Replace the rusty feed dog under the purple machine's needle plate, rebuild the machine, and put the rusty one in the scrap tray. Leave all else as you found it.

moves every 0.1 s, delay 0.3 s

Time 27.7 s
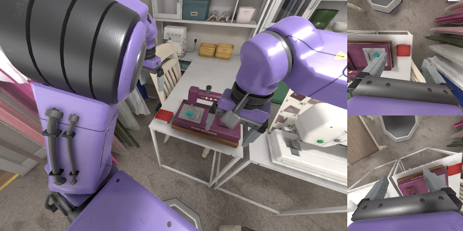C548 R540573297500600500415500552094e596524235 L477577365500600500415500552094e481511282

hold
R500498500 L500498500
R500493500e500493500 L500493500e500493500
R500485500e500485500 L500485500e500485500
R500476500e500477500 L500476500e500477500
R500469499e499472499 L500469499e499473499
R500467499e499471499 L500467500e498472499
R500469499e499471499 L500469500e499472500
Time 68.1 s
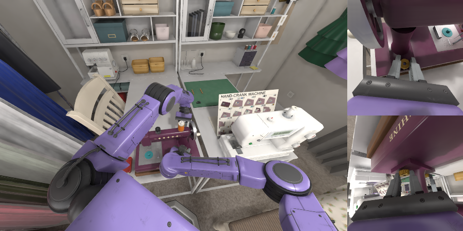C548 R519652325531568567409500542025e580592269 L514652350493571430401500510025e489562328

R496499498500442499500e537474474 L502501503499442500500
R498500498501453500500e521467488 L501501502499453501500
R499500498501471500500 L500501502499470501500
R500500499501493500512 L499500500499492501512
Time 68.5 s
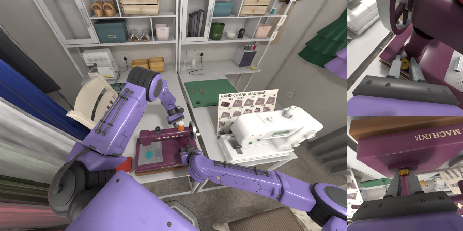C548 R517652326477569569405499469025e604593255 L515652351543571444420501440025e478549329

R501497500500517499500 L497500499499517501500
R501494501500536499500e489530504 L495499499499536501500
R502492501501551499508 L495498498499551500508e520532507
R502495499502562500500 L496498498500561500500e527540506
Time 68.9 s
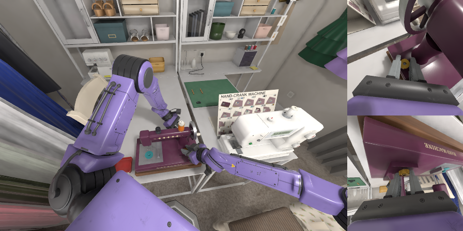C548 R517652325451569554425499434030e609585252 L516652351562571466451501413030e474541327

R502498498502570500500 L497499498500568500500e532545502
R502500497502573500500 L498500499500571501500
R503501498502573500500 L497501499500571501500
R505502499501571499500 L496502500500570501500
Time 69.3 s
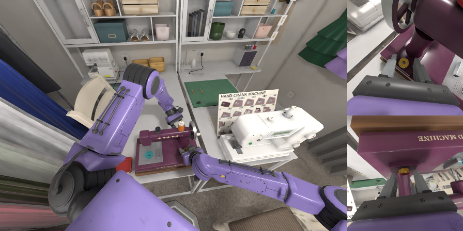C548 R518651325482570570403500475045e603593255 L514651351539570441416501446045e479550329

R504502499501559499492 L497502499500558500492
R503501498500540499500 L498502499500539500500
R500500498500512500463 L500501499500512500460
R498499498500485500500e516503497 L502500499500485500463
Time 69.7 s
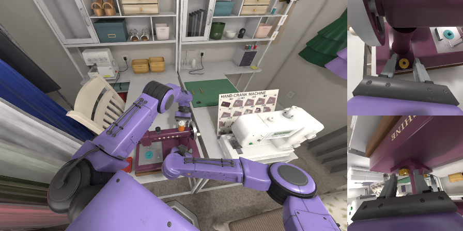C548 R519651324538569562415499553045e577592270 L513651350484571431403500523045e490564327

R496499498500463500500 L502500500500463500500
R495498498500448500500 L503500500500448500500e474482514
R494498498500439500500 L503500500500439500500
R494497498500434500500e581511460 L503500501500434500500
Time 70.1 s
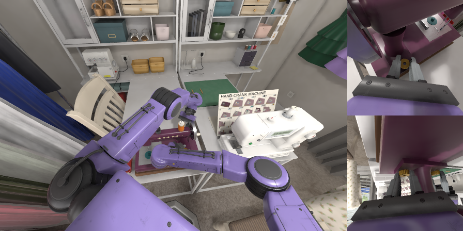C548 R520652324554568549433500574025e566590273 L513652350466571438413500549025e494567325

R495496499499433500500e577507453 L502501502500432500500
R496496500500434499500e566499453 L502501502499433500500
R496497499500438499500e550487462 L501501503499437500500
R496500498501444499500e533470478 L502500503499443501500
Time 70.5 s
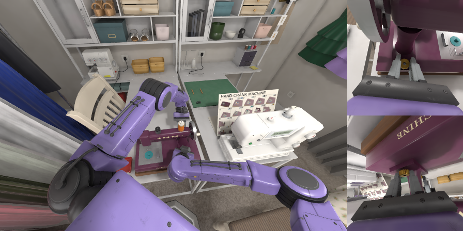C548 R518652325515568572402499521025e589593265 L514652350509571430401501489025e485559329

R498500498501457500500e517462493 L501500502498456501500
R499500499502475500500 L500501501498473501500
R500499499501498499512 L499500500498498501512
R501496500500522499500 L497499499499522501500e510513504
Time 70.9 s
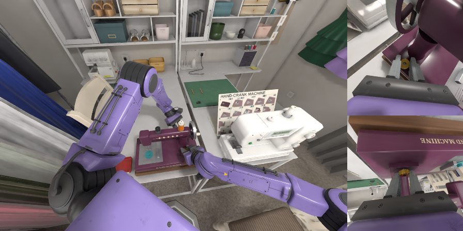C548 R517651326463569562413499450025e607591252 L515652351553571454433502426025e475545329

R502493501500541499518 L495498499499541501515
R502493500501556500500e468525523 L495498498500555500500
R502496499502565500500e447515539 L496499498500564500500
R501499498502571500500e427505549 L497500498500569500500
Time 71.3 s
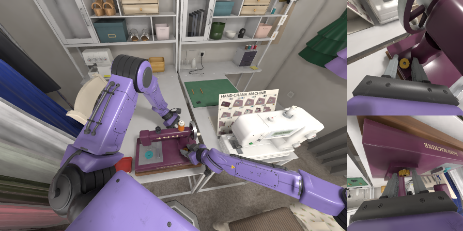C548 R517651325455569557421499439037e609586251 L516651351559571461445501417037e474542327

R502500497502573500500 L497500499500572501500
R503501498502573499500 L497501499500571501500
R505502498501570499492e413492529 L496502499500568501492e541533482
R504502498501554499500 L497502499500552500500
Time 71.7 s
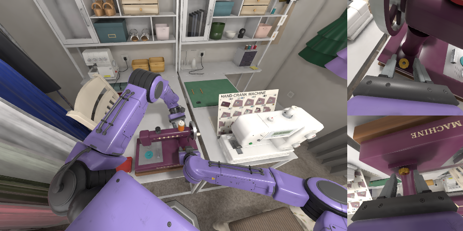C548 R518650325501569572400500501045e596593261 L514651350522571433405501469045e481554330

R502501498500532500463 L499502500500532500463
R499500498500502500500 L501500499500503500500
R497500498500478500500 L501500500500478500500
R496499498500457500500e552504488 L503500500500457500500
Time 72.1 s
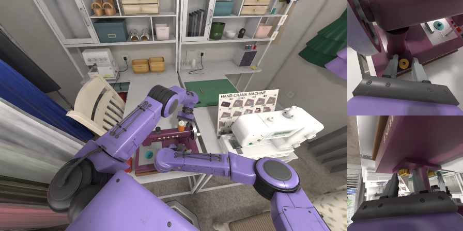C548 R520651324552568552430500571037e568590272 L513651350469571437410500544037e494566325

R494498498500445500500e568508479 L503500500500445500500
R494498498499438500500e578511468 L503500501500437500500
R494497498499434499500e580509458 L503500501500433500500
R495497499499433499500e575503453 L502501502500432500500
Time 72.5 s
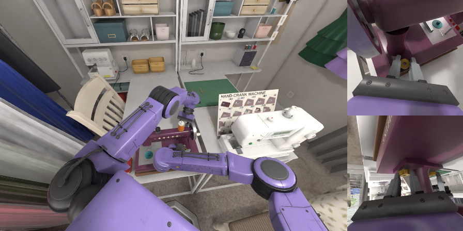C548 R519651325546568557423500563025e571590272 L513652350476571434406500535025e492565326

R496497499500434499500e563493455 L501501503499434500500
R496498499500439499500e545481467 L502501503499439500500e474461494
R497501497501446499500 L502500503499446501500
R498501498501463500500 L501501502499462501500
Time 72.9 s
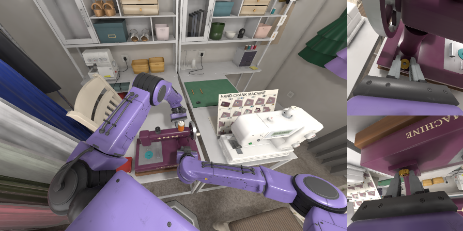C548 R518651326496569573400499496025e597594260 L514652350526571435407501464025e481554330

R499501499501480500500 L500501501498478501500
R500501499
hold
hold
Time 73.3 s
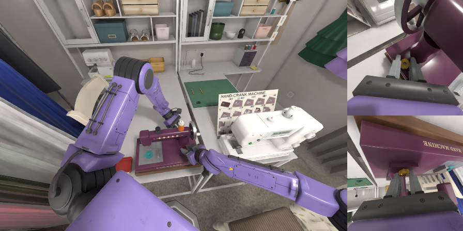C548 R517651325454569556422499437025e609587252 L516652351560571463446502416025e473542328

hold
R500499500500515499512 L497500499500516500512
R501495500500532499500 L495499499500533500500e514519505
R502492500501548499508 L495498499500549500508e521530507
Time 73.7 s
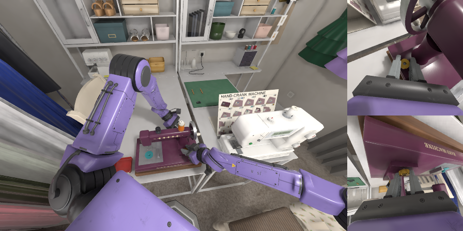C548 R517651325451568554426499433025e609584251 L516651351563570467452501412025e472541327

R503493500502560500500 L496498498500559501500e528538506
R502497498502567500500 L497499498500566501500e531544504
R501499497502572500500 L498499498500570501500
R502500497502573500500 L497500499500572501500
